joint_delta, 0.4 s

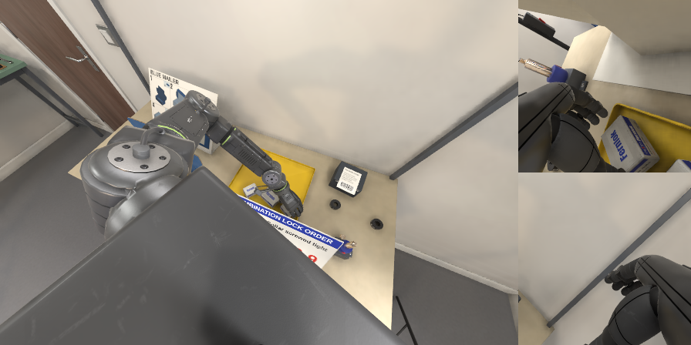R joints 36 72 -20 117 79 -54 5, 522 -281 1305, 29 18 -94, 81 47 34, 81, tips 13 -10 103, 18 89 104, 3 90 105, -11 90 102, -24 88 86. L joints 59 46 -114 101 83 -17 -60, 353 107 911, 20 -5 -98, 21 98 -1, 65, tips 12 0 105, 17 -78 106, 3 -78 105, -11 -78 102, -23 -80 90. Torso joints 947. Base. Head 42 60. Camera 103 44 1600, 37 33 -87, 67 -75 0

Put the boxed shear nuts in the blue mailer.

R499500500500500501500500t500500500i500500500m500500500 L467473502445537521445499t500500500i500500500m500500500r500500500l500500500 B500500500 E499500
